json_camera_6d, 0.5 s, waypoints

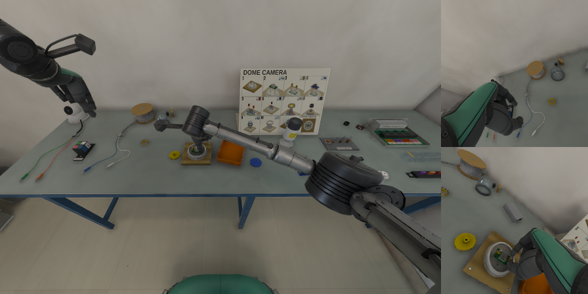R -78 -7 578, -1 68 74, -1 -74 68, 3, tips 15 33 124, 16 58 126, 7 43 71, -10 40 64, -22 39 57. L -383 -113 438, 0 68 74, 49 64 -59, 14, tips 15 -26 125, 15 -67 126, 6 -43 75, -10 -40 66, -22 -39 60. Base. Head 0 32. Camera 1179, 0 -68 -74
{"right": {"position": [-0.078, -0.007, 0.578], "rotation": [-1.000, 0.003, -0.015, -0.012, -0.736, 0.677], "gripper": 0.003, "thumb": [0.015, 0.033, 0.124], "index": [0.016, 0.058, 0.126], "middle": [0.007, 0.043, 0.071], "ring": [-0.010, 0.040, 0.064], "little": [-0.022, 0.039, 0.057]}, "left": {"position": [-0.383, -0.113, 0.438], "rotation": [0.873, -0.360, 0.330, 0.489, 0.643, -0.590], "gripper": 0.014, "thumb": [0.015, -0.026, 0.125], "index": [0.015, -0.067, 0.126], "middle": [0.006, -0.043, 0.075], "ring": [-0.010, -0.040, 0.066], "little": [-0.022, -0.039, 0.060]}, "base": [0.000, 0.000, 0.000], "head": [-0.001, 0.563]}

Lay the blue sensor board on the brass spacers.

{"right": {"position": [-0.021, -0.022, 0.542], "rotation": [-1.000, 0.007, -0.017, -0.017, -0.736, 0.676], "gripper": 0.018, "thumb": [0.015, 0.024, 0.124], "index": [0.015, 0.070, 0.126], "middle": [0.007, 0.043, 0.074], "ring": [-0.010, 0.040, 0.066], "little": [-0.022, 0.039, 0.059]}, "left": {"position": [-0.383, -0.113, 0.438], "rotation": [0.873, -0.360, 0.330, 0.489, 0.643, -0.589], "gripper": 0.014, "thumb": [0.015, -0.026, 0.125], "index": [0.015, -0.067, 0.126], "middle": [0.006, -0.043, 0.075], "ring": [-0.010, -0.040, 0.066], "little": [-0.022, -0.039, 0.060]}, "base": [0.000, 0.000, 0.000], "head": [0.000, 0.563]}
